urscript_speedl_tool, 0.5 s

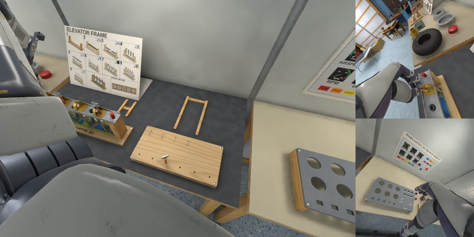R 580 145 -54, 0 100 0, 56 0 83, 96, tips 15 -12 123, 21 106 124, 4 106 125, -13 107 122, -28 104 102. L -628 450 547, 1 100 0, 100 -1 -9, 0, tips 15 -39 124, 24 -54 125, 6 -54 125, -10 -43 56, -22 -42 51. Base. Camera 702, 0 79 62, 100 0 0

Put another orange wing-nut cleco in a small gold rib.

speedl(in_tool([0.000, 0.000, 0.000, 0.00, 0.00, 0.00]), a=5) # right
rq_move(0) # right
set_thumb([0.000, 0.000, 0.000]) # right
set_index([0.000, 0.000, 0.000]) # right
set_middle([0.000, 0.000, 0.000]) # right
set_ring([0.000, 0.000, 0.000]) # right
set_little([0.000, 0.000, 0.000]) # right
speedl(in_tool([-0.001, -0.002, 0.002, -0.01, 0.00, -0.03]), a=5) # left
rq_move(255) # left
set_thumb([0.000, 0.000, 0.000]) # left
set_index([0.000, 0.000, 0.000]) # left
set_middle([0.000, 0.000, 0.000]) # left
set_ring([0.000, 0.000, 0.000]) # left
set_little([0.000, 0.000, 0.000]) # left
set_base([0.000, 0.000, 0.000])
